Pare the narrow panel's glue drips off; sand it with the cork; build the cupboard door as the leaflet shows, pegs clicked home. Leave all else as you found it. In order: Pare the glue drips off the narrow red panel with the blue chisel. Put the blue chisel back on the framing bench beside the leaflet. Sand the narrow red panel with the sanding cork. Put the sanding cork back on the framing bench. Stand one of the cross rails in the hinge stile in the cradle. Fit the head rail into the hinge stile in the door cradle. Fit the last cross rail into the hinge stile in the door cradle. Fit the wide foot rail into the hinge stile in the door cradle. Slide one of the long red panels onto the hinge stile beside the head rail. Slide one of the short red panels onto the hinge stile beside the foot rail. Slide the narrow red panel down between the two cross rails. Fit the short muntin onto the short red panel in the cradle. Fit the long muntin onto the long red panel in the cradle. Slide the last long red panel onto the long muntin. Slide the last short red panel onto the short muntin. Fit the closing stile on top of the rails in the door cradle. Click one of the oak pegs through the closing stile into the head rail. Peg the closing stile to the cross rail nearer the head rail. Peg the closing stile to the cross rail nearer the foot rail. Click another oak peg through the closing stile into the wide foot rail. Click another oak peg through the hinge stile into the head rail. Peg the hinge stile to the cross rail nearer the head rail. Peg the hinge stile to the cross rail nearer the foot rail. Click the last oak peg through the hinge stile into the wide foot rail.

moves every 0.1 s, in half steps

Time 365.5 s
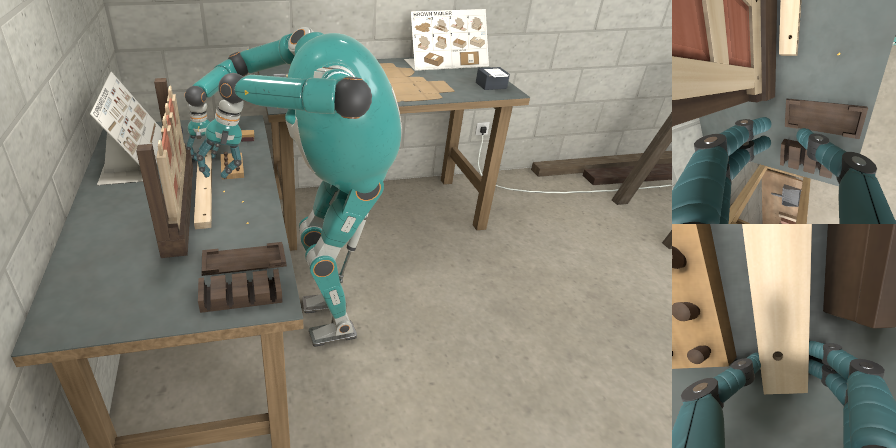C535 R380730692501600497402500481044t500470645i512530647m488530647e407666763 L423670556471595494594530518028t500523646i512478647m488478647e512611538

R497500511
R496500524
R494500535
R492500545
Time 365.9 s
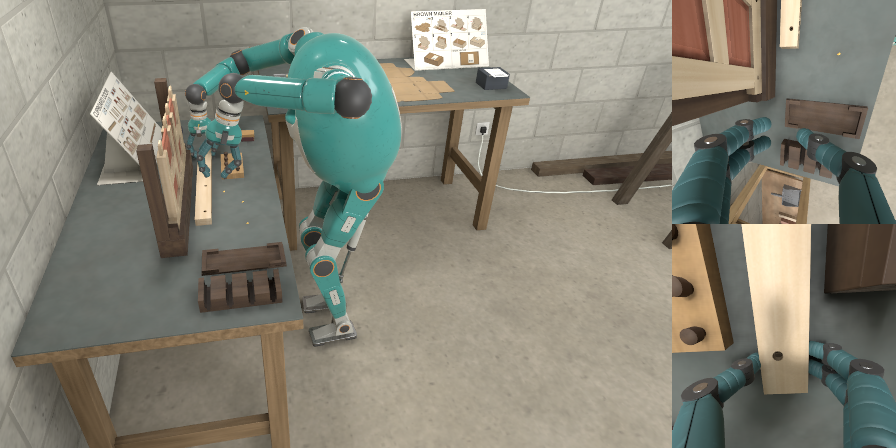C535 R379730697501600497402500481044t500470645i512530647m488530647e409665767 L423670556471595494594530518028t500523646i512478647m488478647e512611538

R491500552e515480537
R490502557
R487502560
R490502560
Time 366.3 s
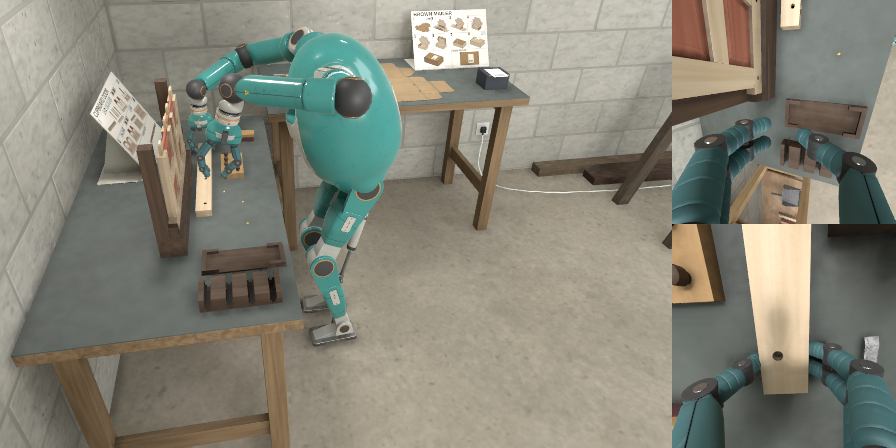C535 R376730709500600497402500480044t500470645i512530647m488530646e413661775 L423670556471595494594530518028t500523646i512478647m488478647e512611538

R490504562
R490504562500500497500
R488504564
R487504562
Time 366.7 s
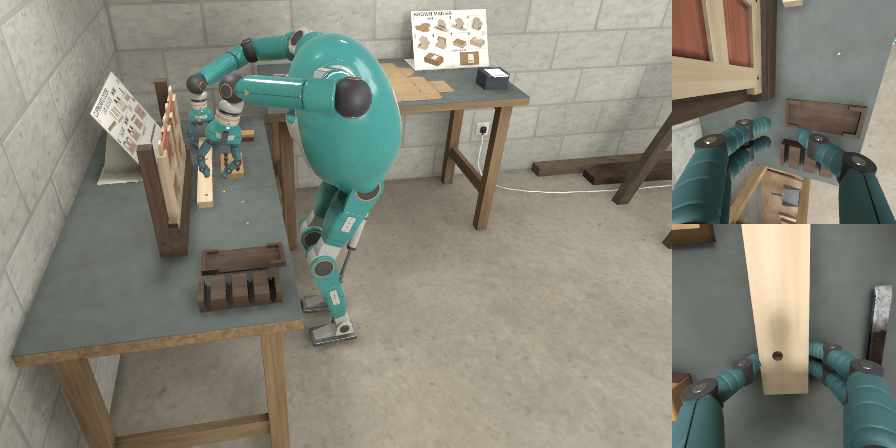C535 R373730724501600497402500480044t500470645i512530647m488530646e417658783 L423670556471595494594530518028t500523646i512478647m488478647e512611538

R488506564
R488506561
R488506564
R490506562
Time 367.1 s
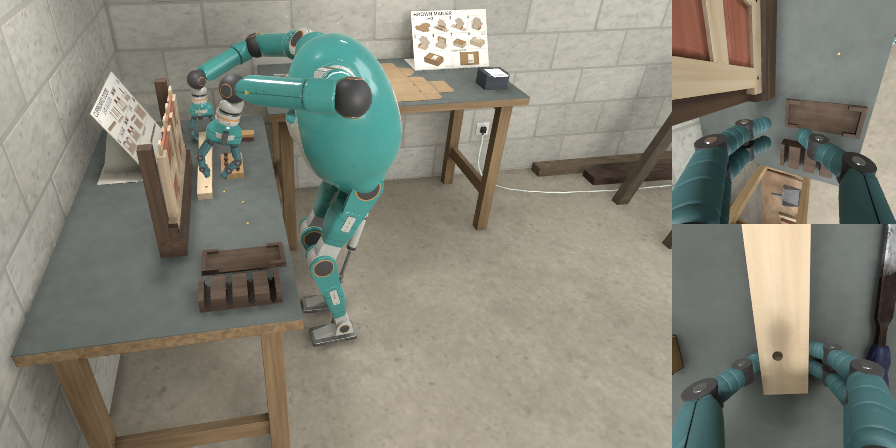C535 R371731737501600497402500480044t500470645i512530647m488530646e422654789 L423670556471595494594530518028t500523646i512478647m488478647e512611538

R492508554
R494508541
R498508523
hold
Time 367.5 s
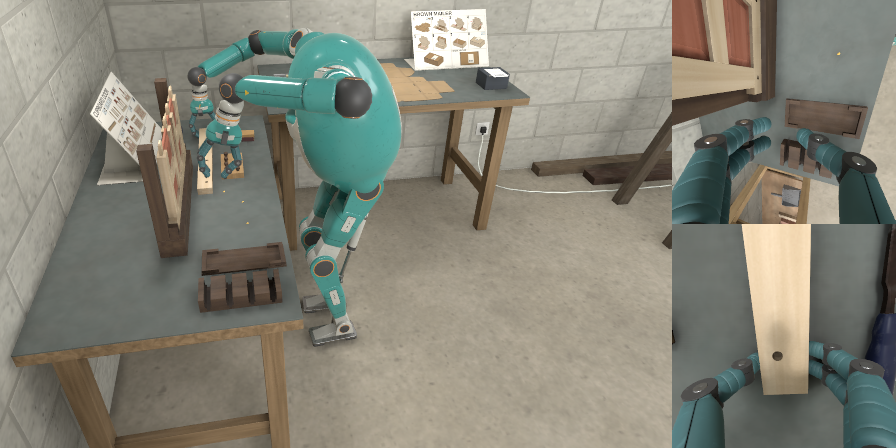C535 R369731743500600497402499480044t500469645i512530647m488530646e425652792 L423670556471595494594530518028t500523646i512478647m488478647e512611538

hold
Rt500523493i500482495m500482495
Rt500508498i500494499m500494499
Rt500499500i500501500m500501500
Rt500498500i500502500m500502500
R500506503t500497500i500503500m500503500
Rt500496500i500504500m500503500
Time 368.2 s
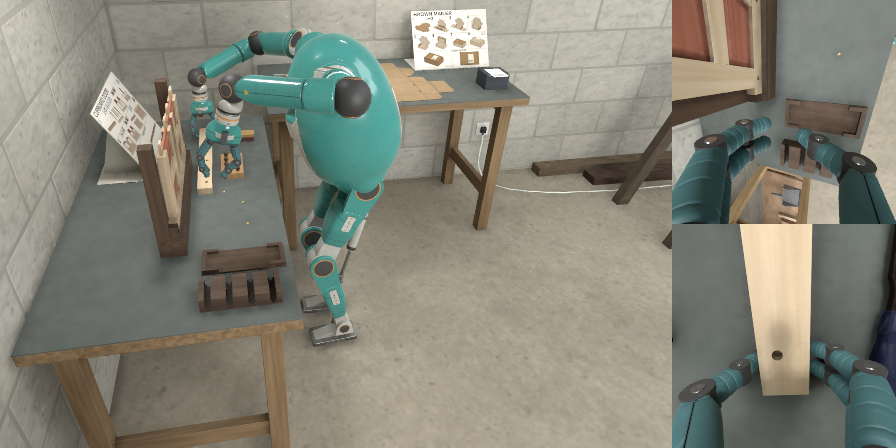C535 R369732744501600497402500481050t500467645i512533647m488533646e425652792 L422670556471595494594530518028t500523646i512478647m488478647e512611538

Rt500490500i500509500m500509500
hold
hold
hold
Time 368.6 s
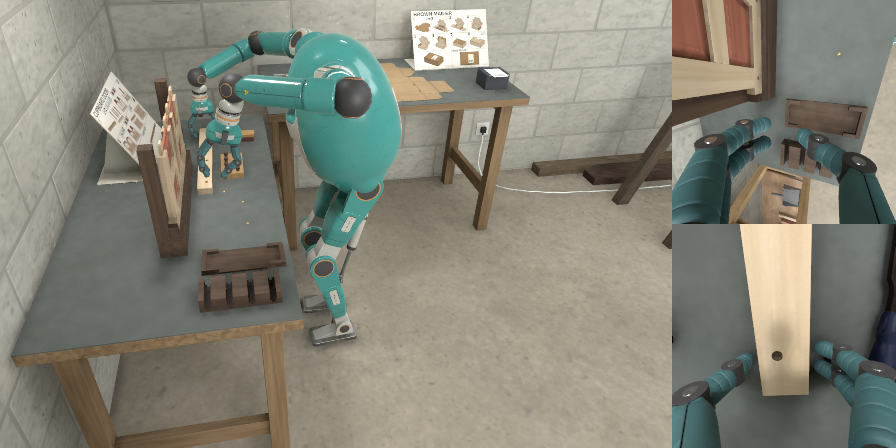C535 R369732744501600497402500480066t500458645i512541647m488541646e425652791 L423670556470595494594530518028t500523646i512478647m488478647e512611538

R500498500
R500482500
R500464497
R504452482
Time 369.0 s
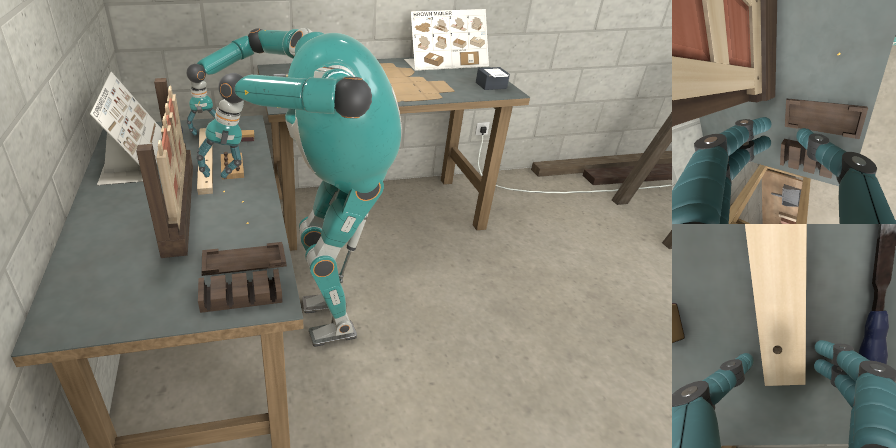C535 R369726743501600497402500480067t500457645i512542647m488542646e425651792 L423670556471595494594530518028t500523646i512478647m488478647e512611538

R509450459503500500500
R513464432504500501500e473494476
R517482413504502501500
R518490406
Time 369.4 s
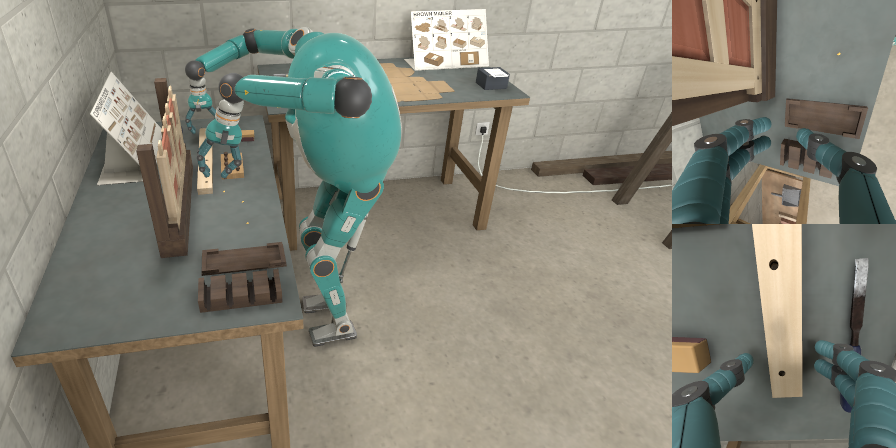C535 R373719727500600500402500481067t500457645i512542647m488542646e420650787 L423670556471595494594530518028t500523646i512478647m488478647e512611538

R520490402501500501500
R520490402
R520490405
R518490409
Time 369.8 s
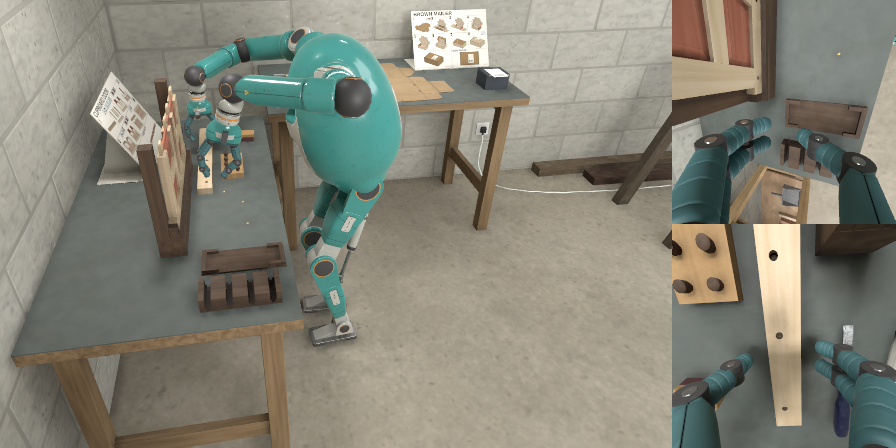C535 R378717706500600500402500481067t500457645i512542647m488542646e411655775 L423670556471595494594530518028t500523646i512478647m488478647e512611538

R517490416
R513494438e475506454
R508496457
R504498479
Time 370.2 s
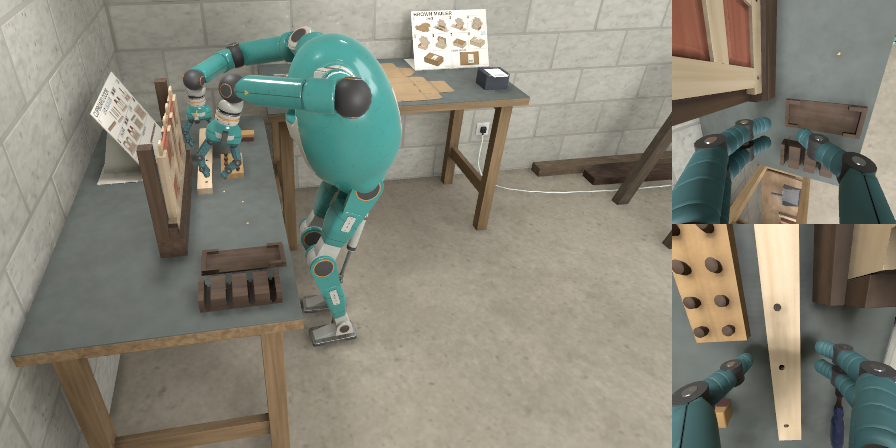C535 R380715694500600500402500481067t500457645i512542647m488542646e405657765 L423670556471595494594530518028t500523646i512478647m488478647e512611538

hold
hold
R500518500497498500500t500501500i500499500m500499500
R501536499496498499500
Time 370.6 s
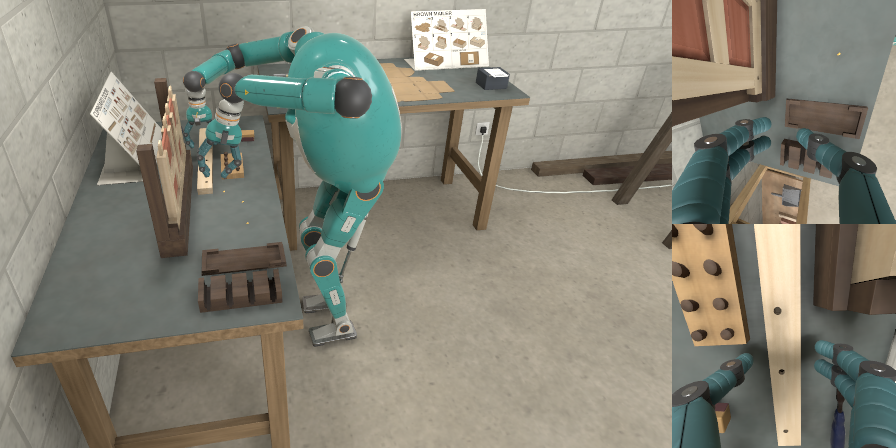C535 R380718693501600499402500480067t500458645i512542647m488541646e405658764 L423670556471595494594530518028t500523646i512478647m488478647e512611538

R503546500
R501548501497500500500
R500542500
R501534499
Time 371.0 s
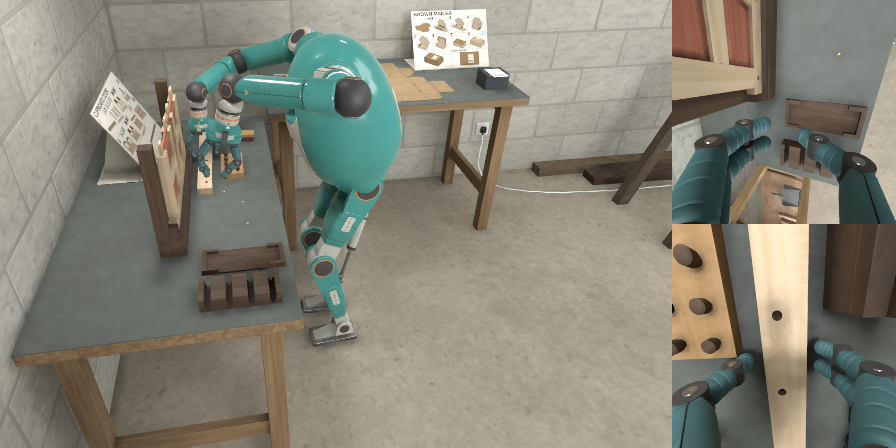C535 R381728693501600497402500480066t500458645i512541647m488541646e407663765 L423670556471595494594530518028t500523646i512478647m488478647e512611538

R500518497
R500506500
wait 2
Rt500505500i500495500m500495500
hold
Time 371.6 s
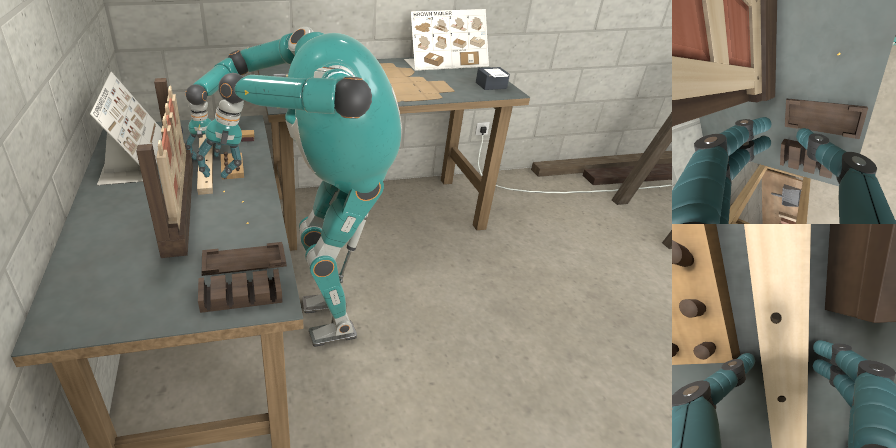C535 R381729693501600497402500480062t500460645i512539647m488539646e407664764 L423670556471595494594530518028t500523646i512478647m488478647e512611538

Rt500505500i500495500m500495500
Rt500505500i500495500m500495500
Rt500505500i500495500m500495500
Rt500505500i500495500m500495500
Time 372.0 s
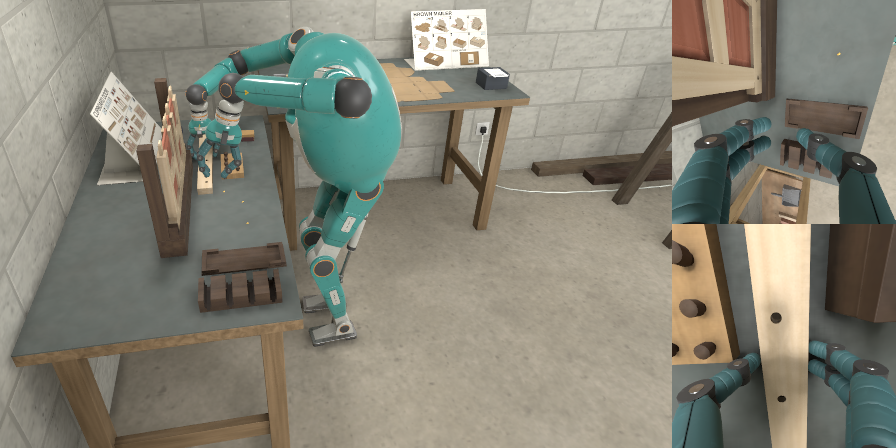C535 R381729693501600497402500480050t500466645i512533647m488533646e407664764 L423670556471595494594530518028t500523646i512478647m488478647e512611538

Rt500505500i500495500m500495500
Rt500505500i500499500m500500501
Rt500505499i500496499m500496499
Rt500516496i500487497m500487497
Rt500526491i500478494m500478494
Rt500528489i500477493m500477493
Rt500529489i500476493m500476493
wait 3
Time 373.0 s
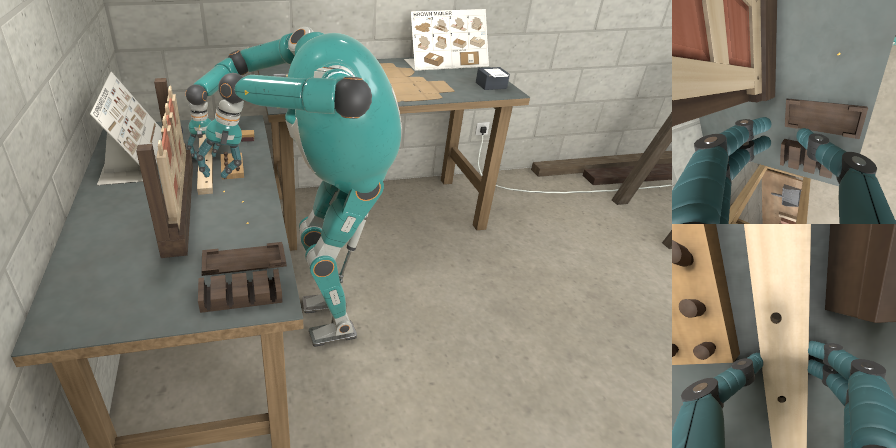C535 R381729693501600497402500480044t500470645i512531646m488531646e407664764 L423670556471595494594530518028t500523646i512478647m488478647e512611538

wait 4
R500488500
R500470500503500500500
R500444503
R504418510504500501500
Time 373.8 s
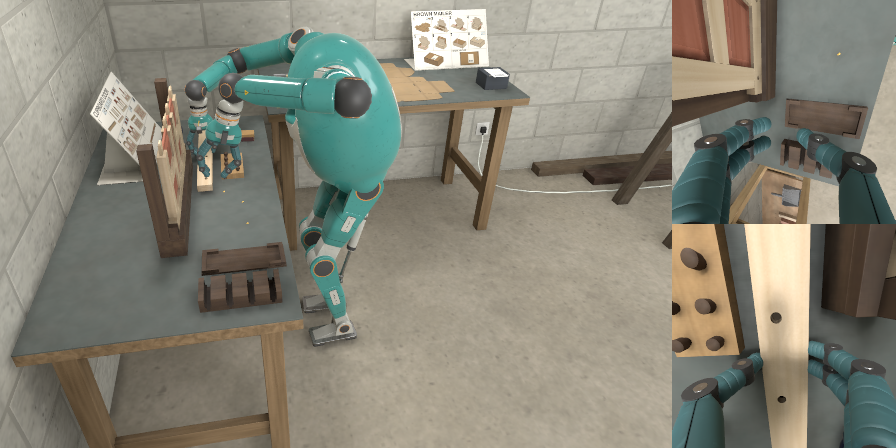C535 R381723693501600499402500480044t500470645i512531646m488531646e407662765 L423670556471595494594530518028t500523646i512478647m488478647e512611538

R509404520
R513402532e502442532
R515404539e508440538
R513402538
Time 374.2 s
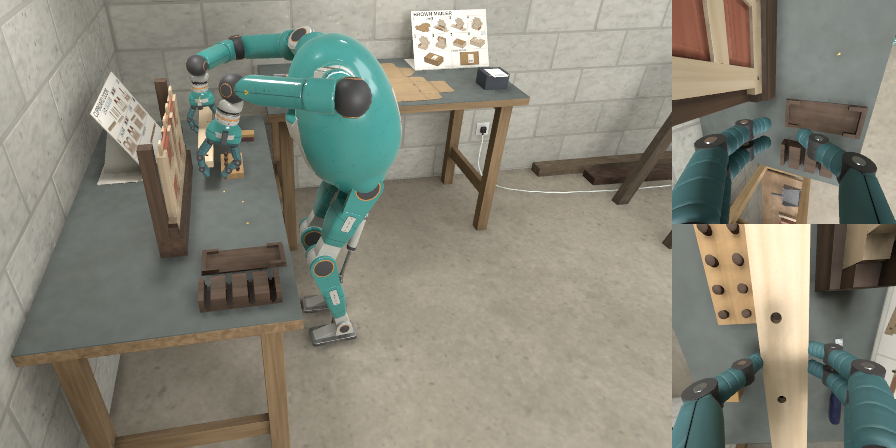C535 R383702700500600500402500480044t500470645i512531646m488531646e407649771 L423670556470595494594530518028t500523646i512478647m488478647e512611538

R510402535500502500500
R508400535499502501500
R505396532499500507500e519424532
R502398530497500514500e523420531
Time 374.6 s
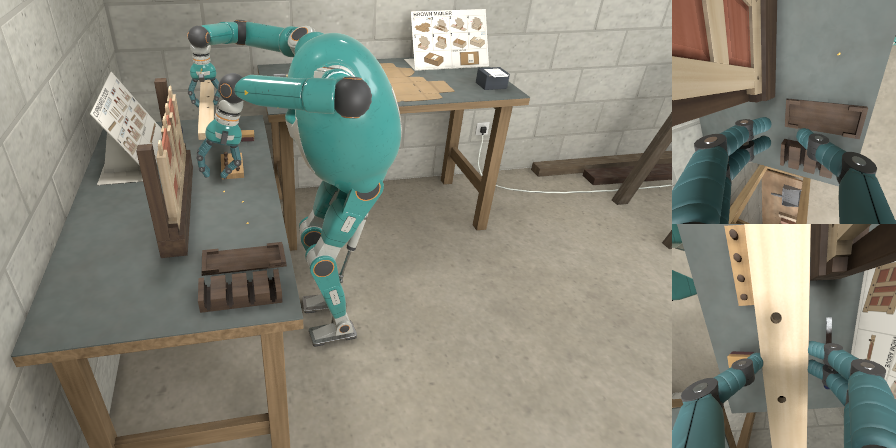C535 R385680708496600499402496480044t500470645i512531646m488531646e410636778 L422670556471595494594530518028t500523646i512478647m488478647e512611538

R499400524495500523500e527438529
R495400520493500530500e532450533
R489400514491500538500
R482402507489500545500
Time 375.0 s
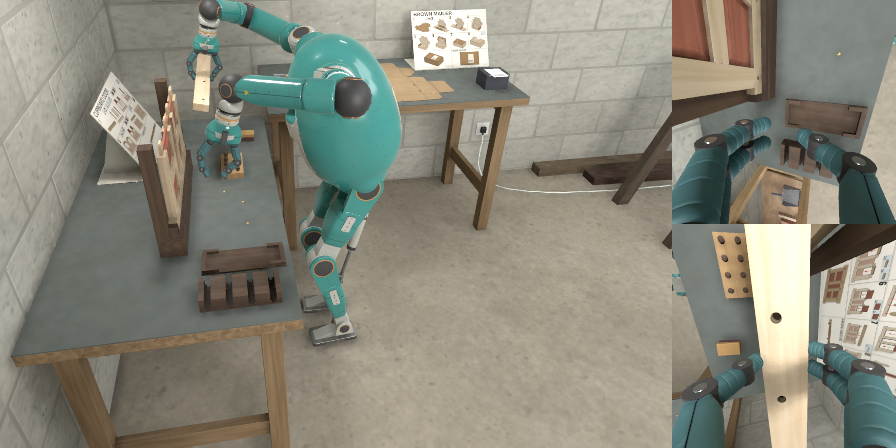C535 R384660712478597495404477481044t500470645i512531646m488531646e417623785 L423670556471595494594530518028t500523646i512478647m488478647e512611538

R473404499491500550500
R466412489491500550500
R457422481490500551500
R450428474490498551500
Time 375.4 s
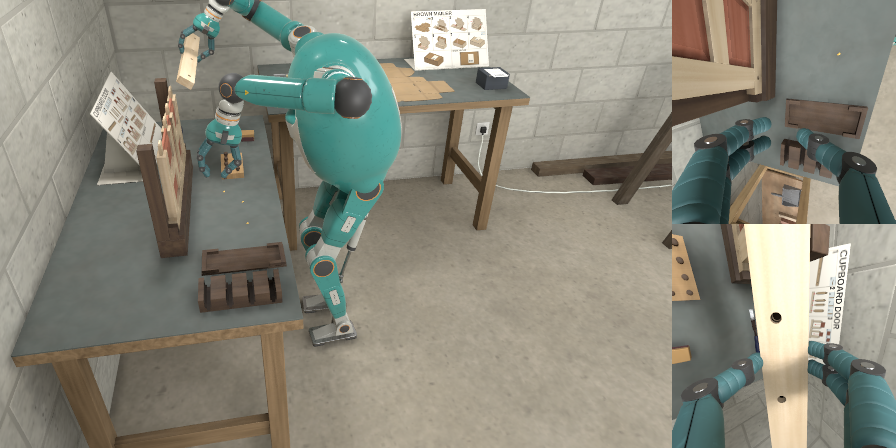C535 R375638711440579488423438485044t500470645i512531646m488531646e421618787 L423670556471595494594530518028t500523646i512478647m488478647e512611538

R443436464490498551500
R436444454491500552500
R431454447490500551500
R427464443489500548500
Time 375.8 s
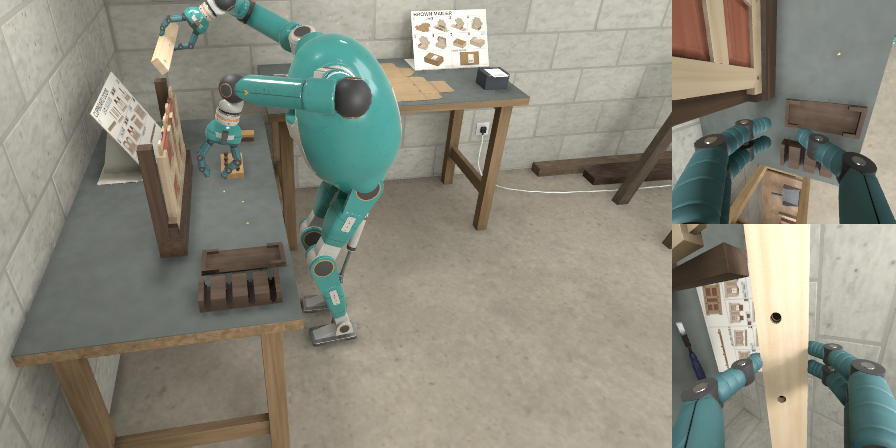C535 R360624701415549482452413491044t500470645i512531646m488531646e415621782 L423670556471595494594530518028t500523646i512478647m488478647e512611538

R423474439492500545500
R424480435494498544500
R425486433494498541500
R428492436492500537500
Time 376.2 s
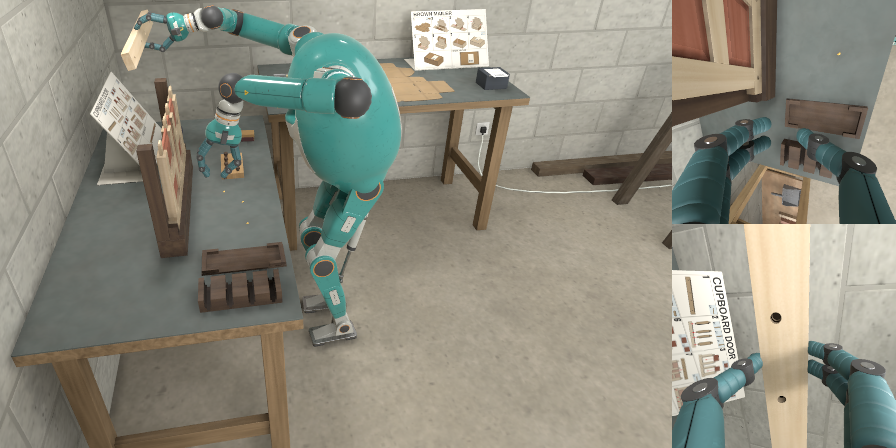C535 R343619687404518480483402496044t500470645i512531646m488531646e405629771 L423670556471595494594530518028t500523646i512478647m488478647e512611538

R438496446493500530500
R455498460496500521500
R474500475497500514500
R490502490
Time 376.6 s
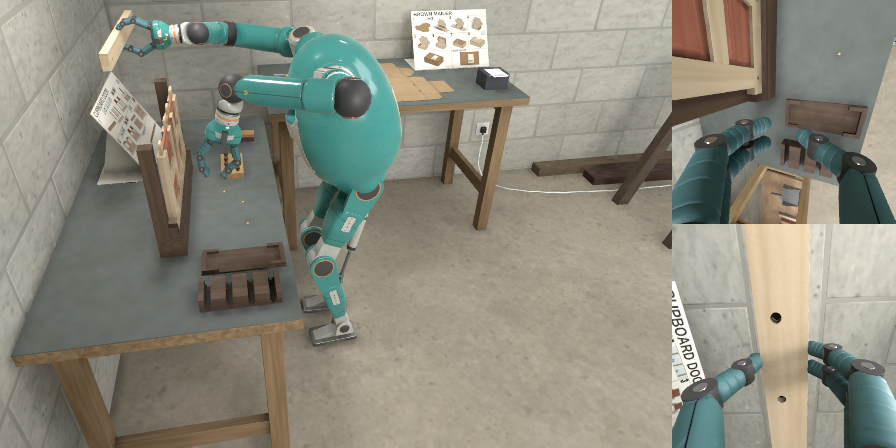C535 R333617678402501480499400500044t500470645i512531646m488531646e401636761 L422670556471595494594530518028t500523646i512478647m488478647e512611538

hold
hold
B499501500
B498504500
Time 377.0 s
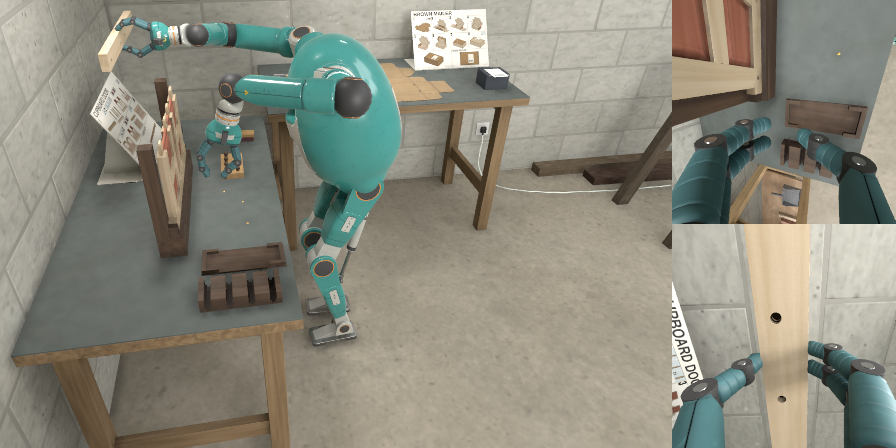C535 R333618678402500480500400500044t500470645i512531646m488531646e401636761 L423670556471595494594530518028t500523646i512478647m488478647e512611538

B496508500
B494512500
B492516499
B490520499
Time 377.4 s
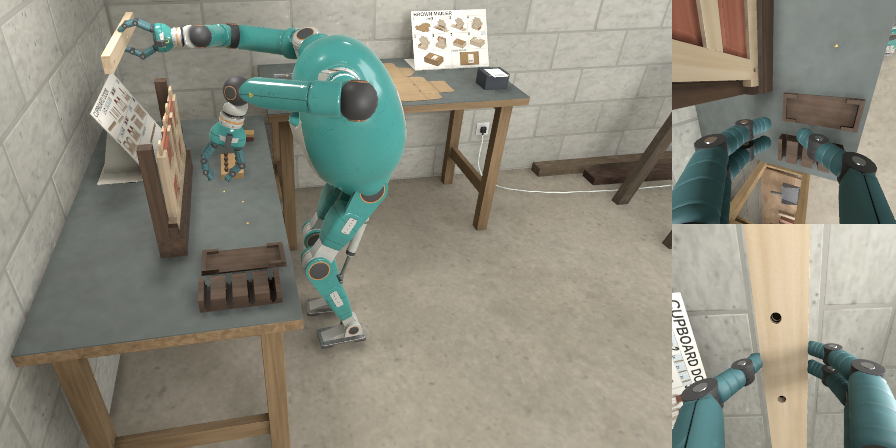C535 R337618673402500480500400500044t500470645i512531646m488531646e404636757 L427670551471595494594530518028t500523646i512478647m488478647e515611533

B488523499
B486526499
B485528499
B484531499
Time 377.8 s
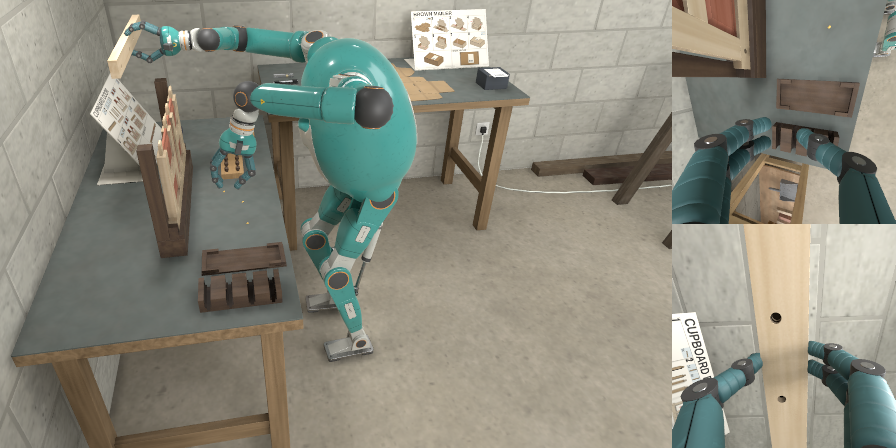C535 R346618663402500480500400500044t500470645i512531646m488531646e413636748 L435670540471595494594530517028t500523646i512478647m488478647e523611523

B483533499
B482535499
B481537499
B481537499
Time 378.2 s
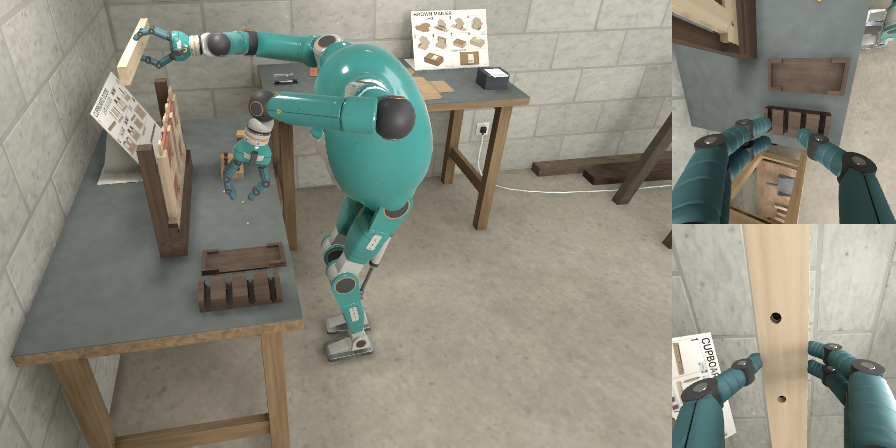C535 R357618650402500481500400500044t500470645i512531646m488531646e424636734 L446670527471595494594530517028t500523646i512478647m488478647e533611510

B480538499
B481537499
B481537499
B482535499
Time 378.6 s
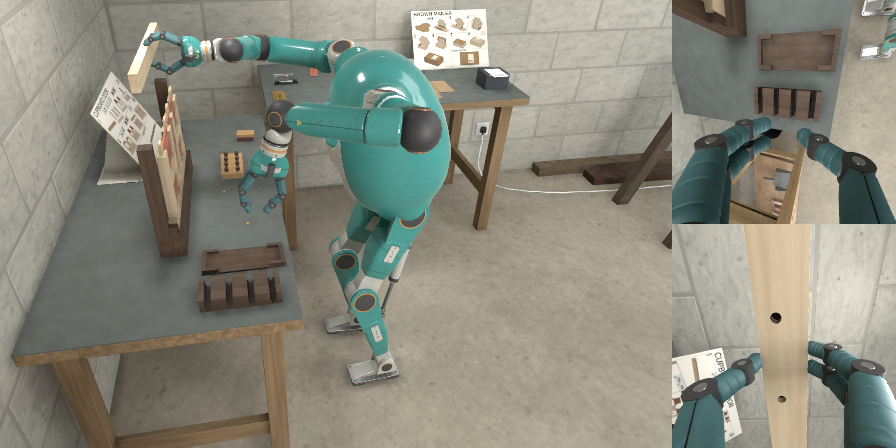C535 R369618635402500481500400500044t500470645i512531646m488531646e436636720 L457670512470595495594530517028t500523646i512478647m488478647e545611495

B482534499
B483533499
B484531499
B486528499
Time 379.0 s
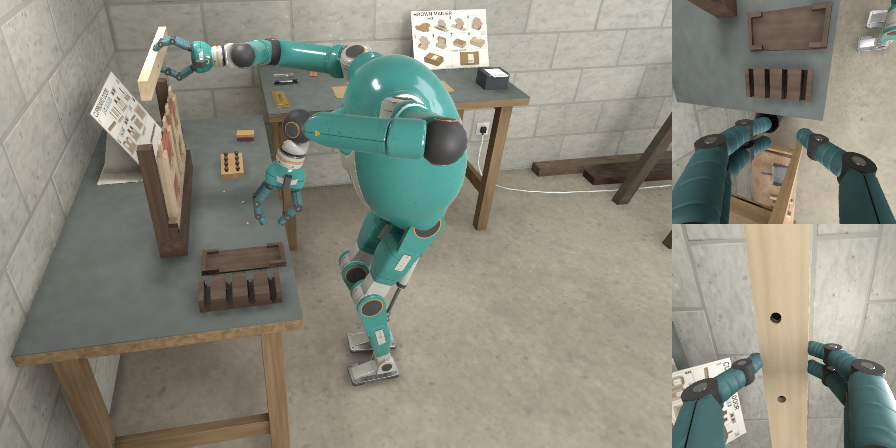C535 R379617623402500481500400500044t500470645i512531646m488531646e446636708 L467670500470595495594530517028t500523646i512478647m488478647e555611482

B487524499
B489521499
B491517499
B493514500
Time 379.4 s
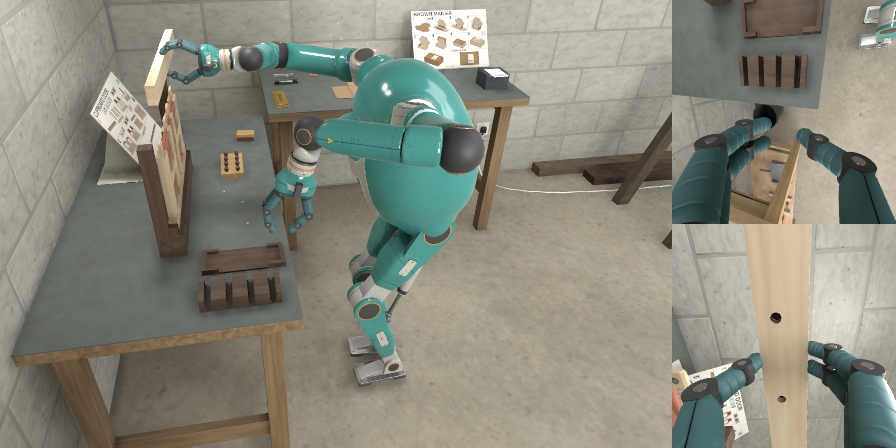C535 R385618616402500482500400500044t500470645i512531646m488531646e454636699 L473670493470595495594530516028t500523646i512478647m488478647e561611474

B495510500
B497506500
hold
hold
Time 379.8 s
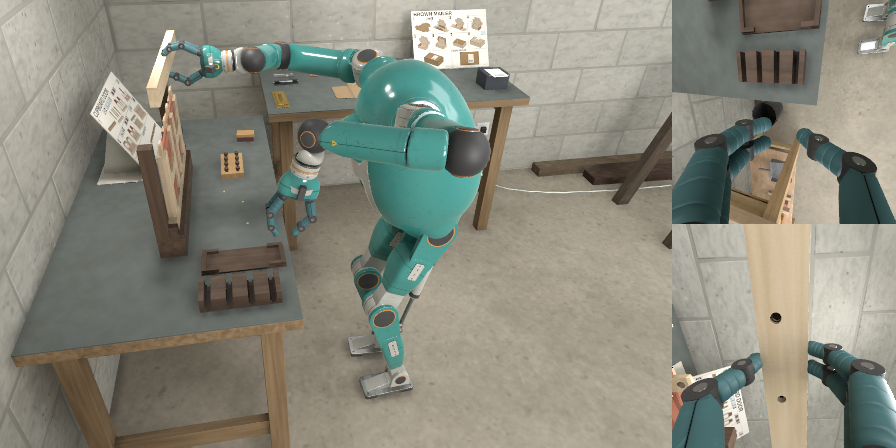C535 R386618614402500482500400500044t500470645i512531646m488531646e456636697 L474670491470595495594530516028t500523646i512478647m488478647e563611471

hold
hold
hold
R501514499
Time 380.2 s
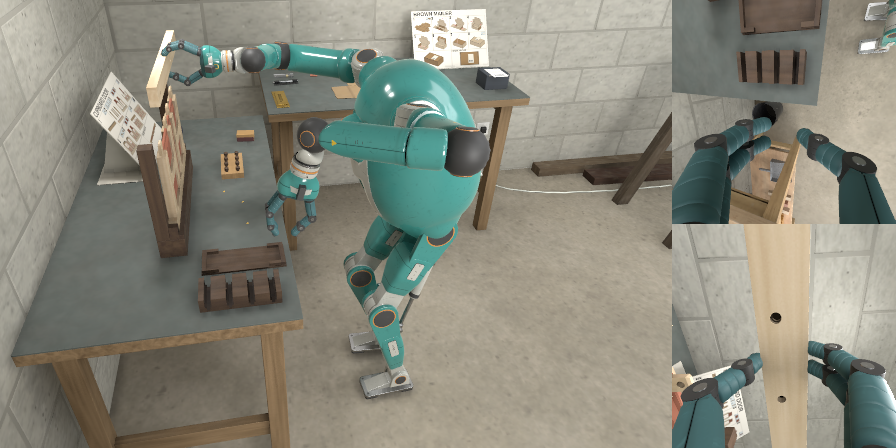C535 R386618614402500482500400500044t500470645i512531646m488531646e455636697 L474670491470595495594530516028t500523646i512478647m488478647e563611471

R501534499
R501556496500498500500
R501568496
R503576497e506540506
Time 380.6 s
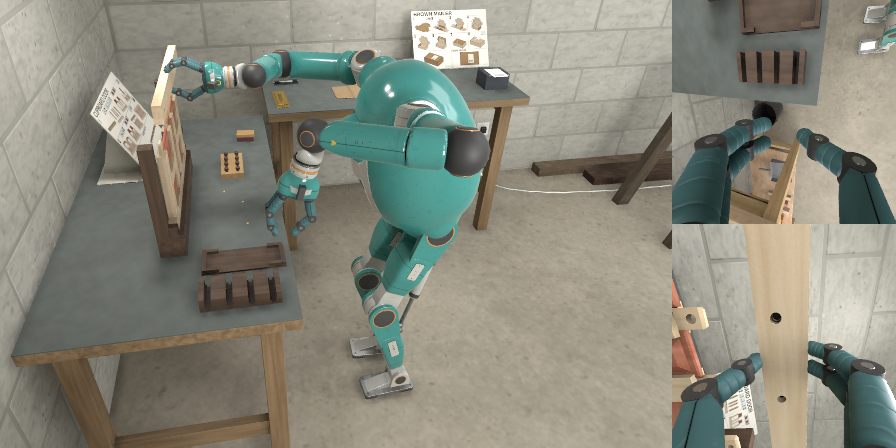C535 R386631614402500481500400500044t500470645i512531646m488531646e456643697 L474670491471595495594530516028t500523646i512478647m488478647e563611471

R503574497e507536504
R501556499e506530503
R501536499e504520501
R501520499
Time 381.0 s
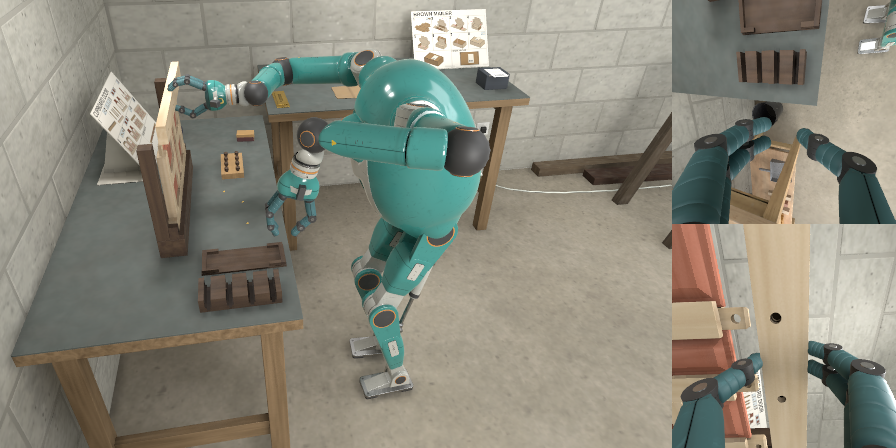C535 R387643613402500481500400500044t500470645i512531646m488531646e457650698 L474670491470595495594530516028t500523646i512478647m488478647e563611471

hold
hold
hold
R493502502500498500500
R486504503
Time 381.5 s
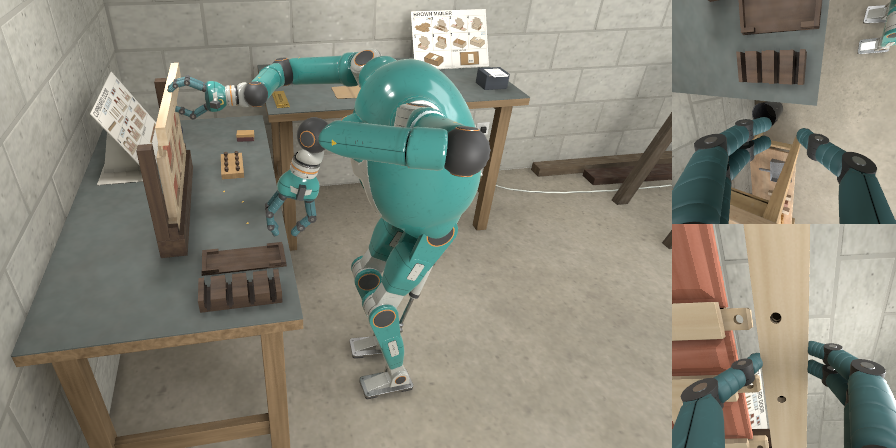C535 R387643613402500481500400500044t500470645i512531646m488531646e458650698 L474670491470595495594530516028t500523646i512478647m488478647e563611471

R483506503497498500500
R484506502
R487504499
R489502497
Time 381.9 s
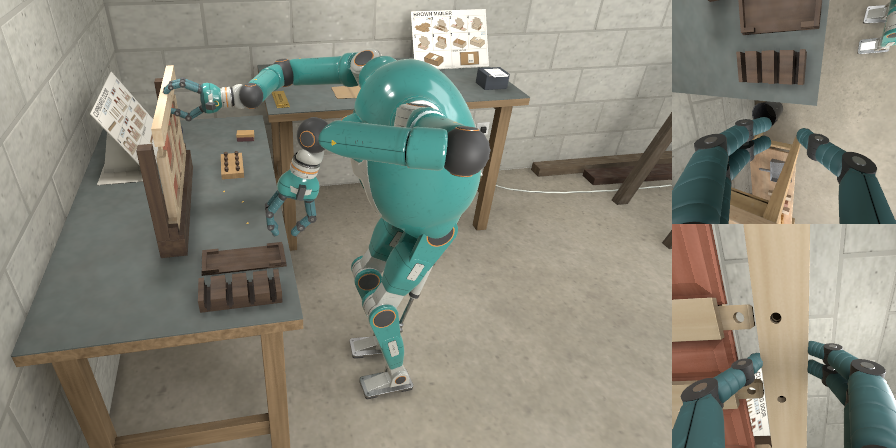C535 R383645614402500480499400501044t500470645i512531646m488531646e458652698 L474670491471595495594530516028t500523646i512478647m488478647e563611471

R491504497
R497508497500498500500
R500510500
R501510501
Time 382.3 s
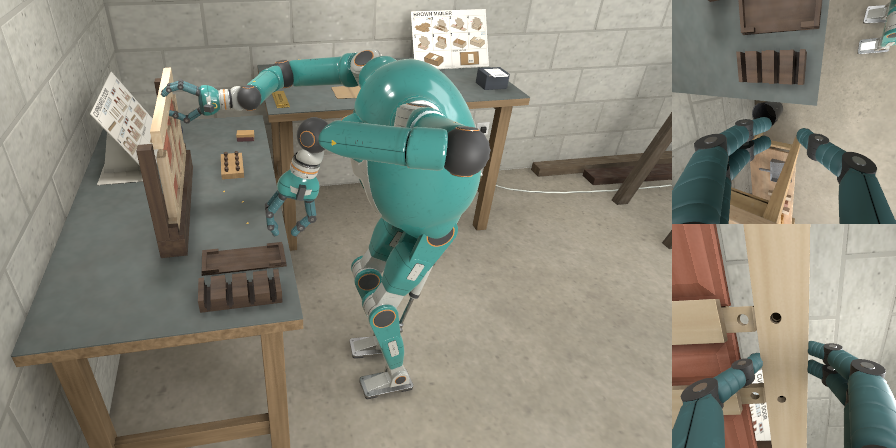C535 R381646613402500479499400501044t500470645i512531646m488531646e458653698 L474670491471595495594530516028t500523646i512478647m488478647e563611471

R500510500
R500510500
hold
hold
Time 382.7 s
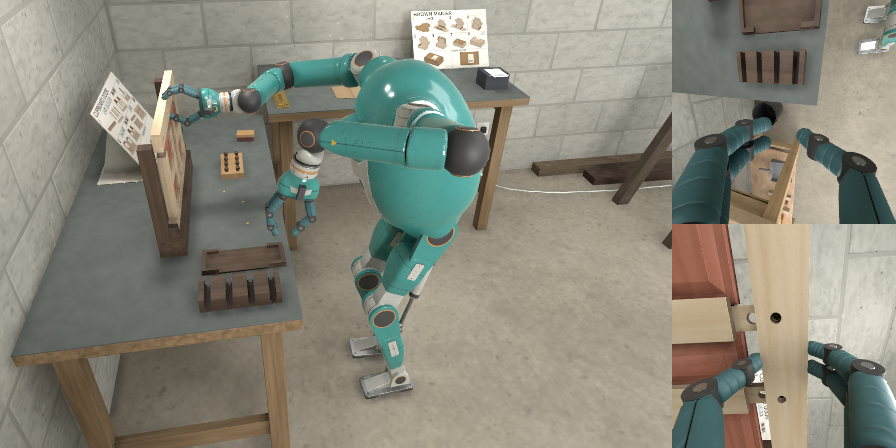C535 R381649613402501479499400501044t500470645i512531646m488531646e458654698 L474670491471595495594530516028t500523646i512478647m488478647e563611471

hold
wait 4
R504504501t500515496i500488498m500488497
R507510501t500499500i500499500m500499500
R507514501t500499500i500501500m500501500
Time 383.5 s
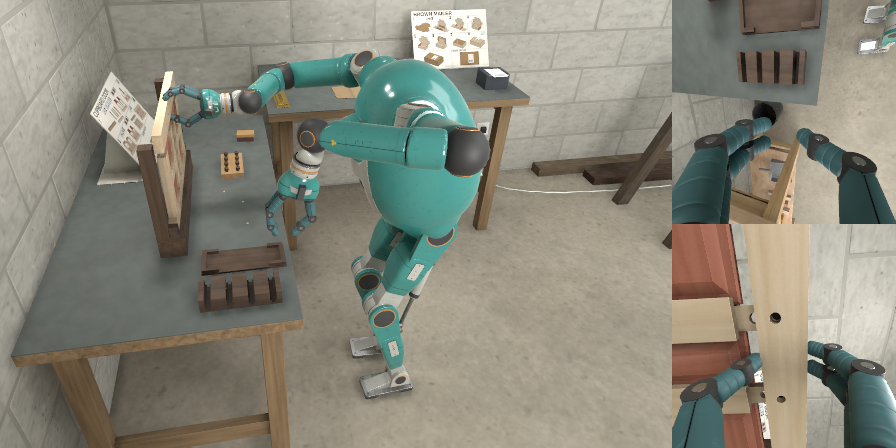C535 R382650613402501479499400501046t500468645i512531646m488531646e459655698 L474670491470595495594530516028t500523646i512478647m488478647e563611471

R507514501t500499500i500503500m500503500
R507518501t500499500
R504522501i500501500m500501500e501504501
R503524500t500495501
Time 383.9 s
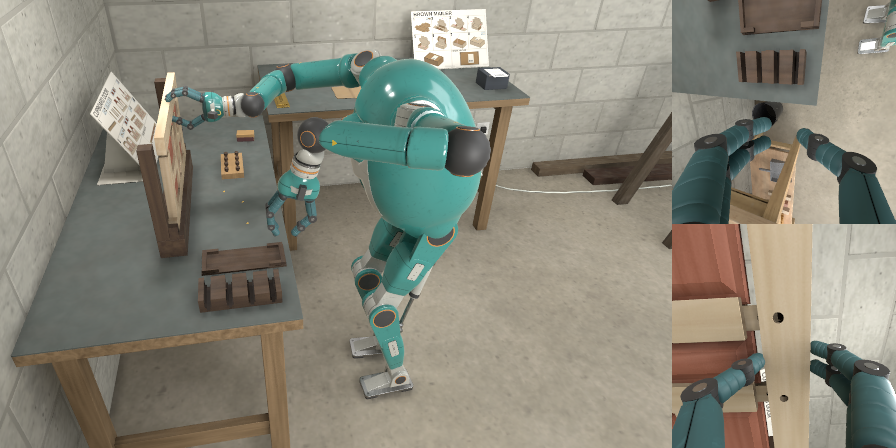C535 R383652614402500479500400502048t500470645i512535647m488535647e459656699 L474670491470595495594530516028t500523646i512478647m488478647e563611471

R501520501
R501508499t500498500m500499500
R501504499t500499500
hold
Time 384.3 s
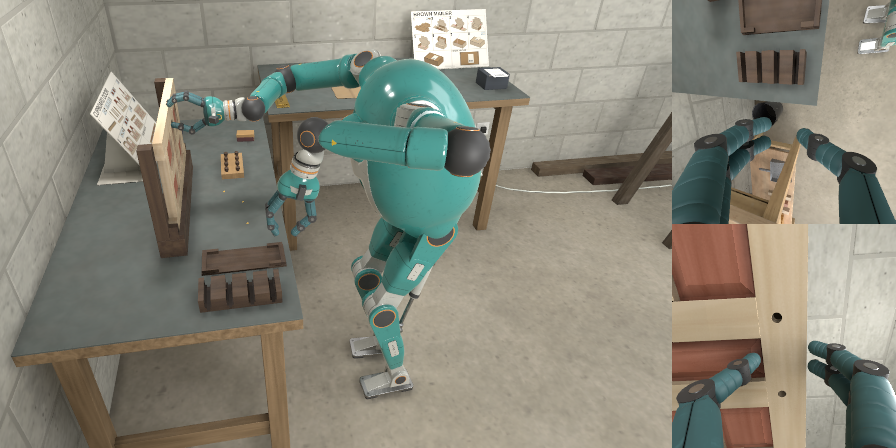C535 R384655614402500479499400502052t500465645i512534647m488534647e459657699 L474670491470595495594530516028t500523646i512478647m488478647e563611471

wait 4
R499500501
hold
hold
hold
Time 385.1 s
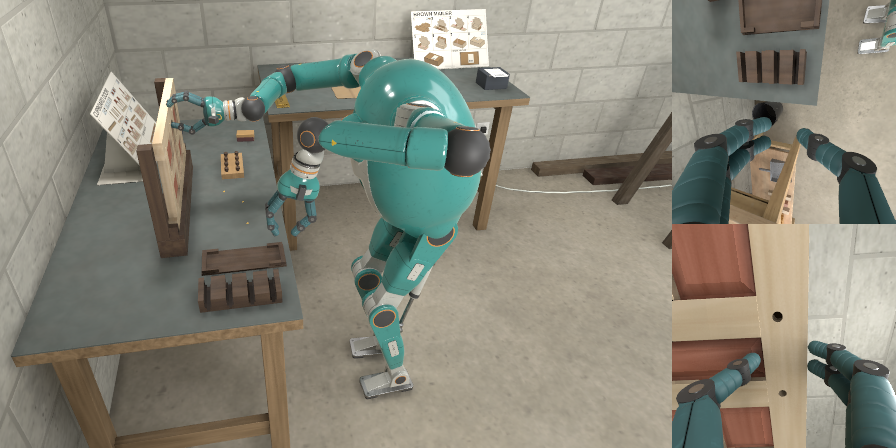C535 R384655614402500479499400502052t500465645i512534647m488534647e460657699 L474670491470595495594530516028t500523646i512478647m488478647e563611471

R521500504t500495500i500505500m500505500 L501502499499500499500
R543504511501500499500 L503504497499500496500
R548518525504500487500e513492529 L503504500
R544534537507502473500e513478538
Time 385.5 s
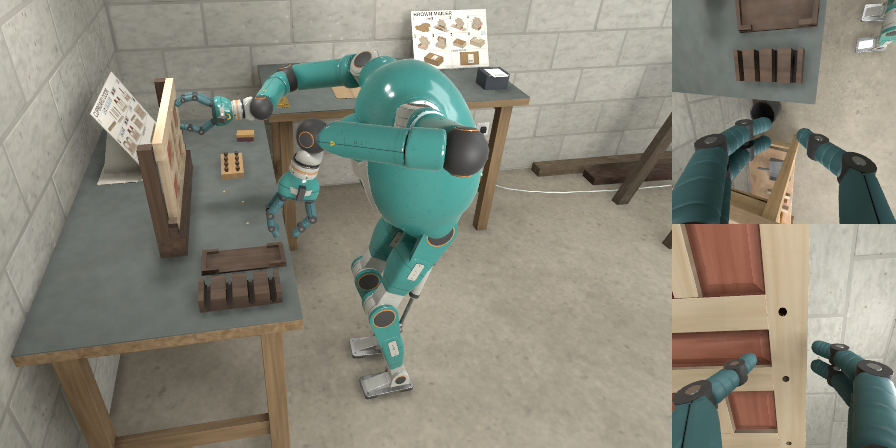C535 R391657617402505479495400500060t500461645i512538647m488538647e461657703 L475670491472596494595528516028t500523646i512478647m488478647e562611471

R533552549509502462500e518470542
R519562555511502452500
R514566558512502447500
R514570558510500446500
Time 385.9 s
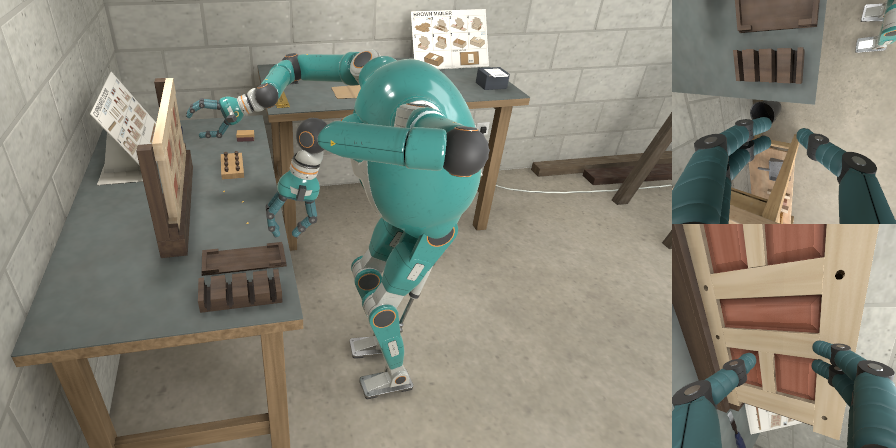C535 R397671628410538482462408492061t500460645i512539647m488539647e466650712 L475670491472596494595528516028t500523646i512478647m488478647e562611471

R514570558510500446500
R514566558510500446500e515462522
R514568558512500445500
R514570558512502445500
